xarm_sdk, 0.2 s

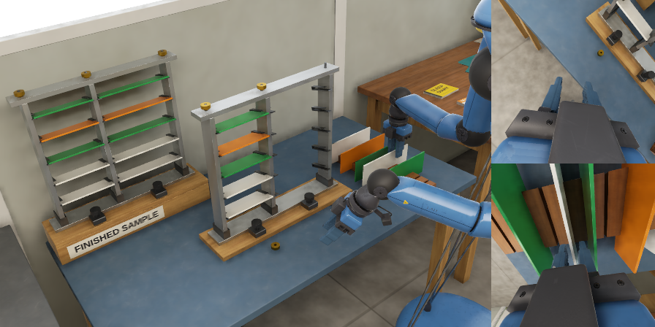R 356 -436 87, 0 0 -100, 87 -50 0, 24. L 413 232 204, 59 3 -81, 15 -99 7, 42. Base. Camera 117 1239 1074, 39 -76 -52, -90 -42 -7
right.set_servo_cartesian([355.7, -435.6, 87.5, 179.7, 0.0, 60.1])
right.set_gripper_position(219)
left.set_servo_cartesian([413.1, 232.5, 204.2, 175.0, -35.7, 11.5])
left.set_gripper_position(379)
base.move(0.0, 0.0, 0.0)

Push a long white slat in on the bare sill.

right.set_servo_cartesian([355.8, -435.6, 87.5, 179.7, 0.0, 60.1])
right.set_gripper_position(2)
left.set_servo_cartesian([413.0, 232.4, 204.2, 175.0, -35.7, 11.5])
base.move(-0.1, -0.1, 0.0)
